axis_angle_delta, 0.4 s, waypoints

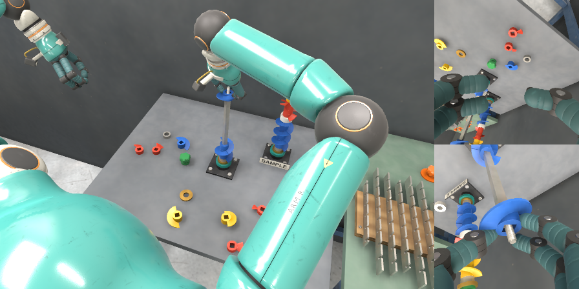R 566 44 310, 47 7 -88, 23 95 20, 17, tips 0 -18 145, 12 21 147, -12 12 145. L 404 419 279, 22 -45 -87, 71 69 -18, 32, tips 0 25 130, 12 -24 131, -12 -24 130. Base. Camera 16 -261 763, 59 36 -72, 55 -84 3

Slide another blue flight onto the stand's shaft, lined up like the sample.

right position: 0.0 0.0 -11.0; rotation: -0.31 0.92 0.25 0.1; gripper: 0.2; thumb: 0.0 0.7 -0.2; index: 0.0 -1.2 -0.4; middle: 0.0 0.0 0.0
left position: 0.0 0.0 0.0; gripper: 3.3; thumb: 0.0 0.0 0.0; index: 0.0 0.0 0.0; middle: 0.0 0.0 0.0
base: 0.0 0.0 0.0
